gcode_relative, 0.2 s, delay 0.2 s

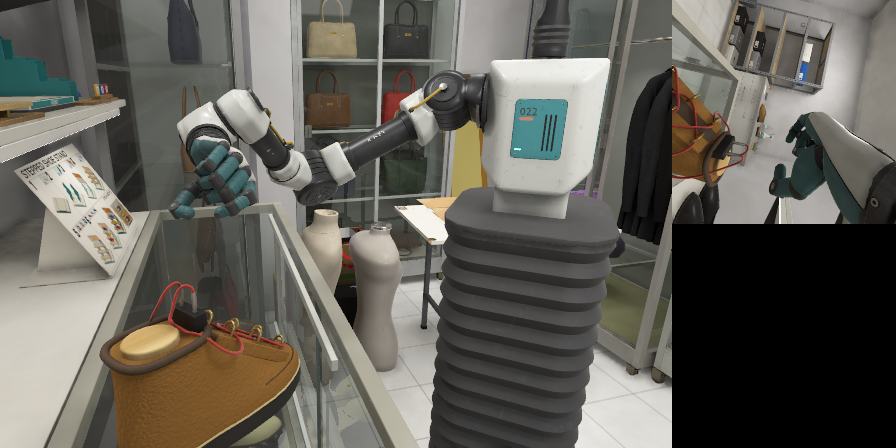R 596 -355 285, 90 9 -42, -2 99 15, 22, tips 17 21 106, 17 73 108, 6 44 74, -10 40 66, -22 40 59. Base. Camera 998 20 446, -86 -41 -31, -43 90 0

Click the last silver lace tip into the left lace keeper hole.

M2
